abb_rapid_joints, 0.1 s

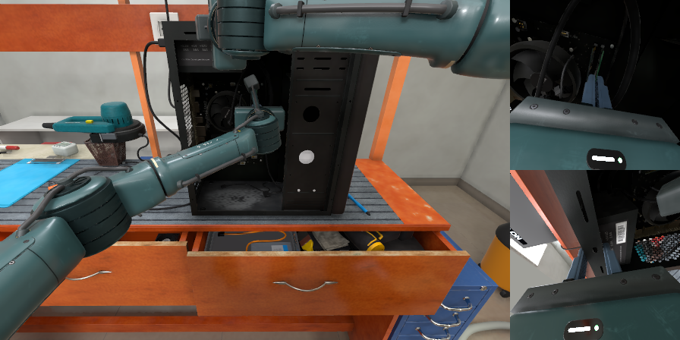R joints 125 10 -101 81 36 -51 -2, 629 72 1377, 96 29 0, 0 0 -100, 30. L joints 86 1 -77 57 -3 -59 -101, 754 -2 1201, 100 6 -2, 6 -100 0, 3. Torso joints 405. Base. Head 0 29. Camera 119 2 1360, 88 0 -48, 0 -100 0
T_ROB_R: MoveAbsJ [125.4,9.6,-101.2,80.6,36.3,-51.4,-2.0], vmax, fine, tool0;
T_ROB_R: g_MoveTo 29.8;
T_ROB_L: MoveAbsJ [86.2,1.2,-77.3,57.2,-3.4,-58.6,-101.0], vmax, fine, tool0;
T_ROB_L: g_MoveTo 2.6;
Set_torso [404.5];
Set_base [0.0,0.0,0.0];
Set_head [0.1,28.5];

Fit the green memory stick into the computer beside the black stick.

T_ROB_R: MoveAbsJ [125.2,10.0,-101.3,82.8,35.3,-52.6,-0.6], vmax, fine, tool0;
T_ROB_R: g_MoveTo 0.2;
T_ROB_L: MoveAbsJ [86.5,0.1,-76.9,52.8,-4.5,-55.4,-99.4], vmax, fine, tool0;
T_ROB_L: g_MoveTo 0.0;
